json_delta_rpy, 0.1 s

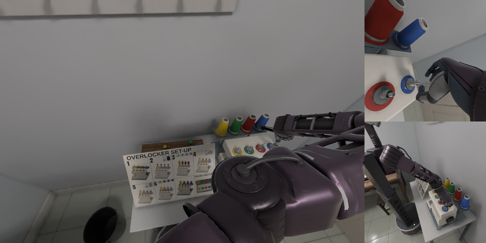R 15 -637 249, -27 -3 -96, 0 -100 3, 15, tips 14 20 92, 14 60 94, 5 37 62, -8 34 55, -18 33 50. Base. Head -45 46. Camera 105 -61 752, 49 -49 -72, -71 -71 0

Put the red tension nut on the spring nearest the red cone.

{"arm": {"grip": 0.58, "thumb": {"thumb_x": -0.5, "thumb_y": -10.8, "thumb_z": 0.6}, "index": {"index_x": 0.7, "index_y": 7.8, "index_z": 0.8}}}
